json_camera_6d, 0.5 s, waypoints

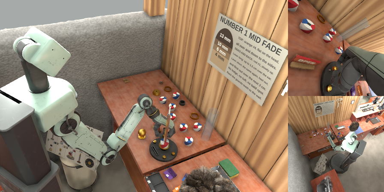R 116 239 1341, -5 93 37, 100 4 4, 5, tips 22 38 128, 24 70 131, 8 53 78, -13 51 70. Base. Camera 1836, 5 -77 -64
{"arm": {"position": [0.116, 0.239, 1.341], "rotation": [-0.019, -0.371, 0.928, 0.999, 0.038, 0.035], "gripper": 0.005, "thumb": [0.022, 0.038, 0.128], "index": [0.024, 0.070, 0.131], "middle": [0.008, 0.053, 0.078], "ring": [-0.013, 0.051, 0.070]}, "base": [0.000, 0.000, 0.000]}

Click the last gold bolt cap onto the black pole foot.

{"arm": {"position": [0.116, 0.246, 1.347], "rotation": [-0.016, -0.368, 0.930, 0.999, 0.035, 0.030], "gripper": 0.000, "thumb": [0.024, 0.046, 0.125], "index": [0.026, 0.062, 0.127], "middle": [0.008, 0.053, 0.077], "ring": [-0.013, 0.051, 0.069]}, "base": [0.000, 0.000, 0.000]}
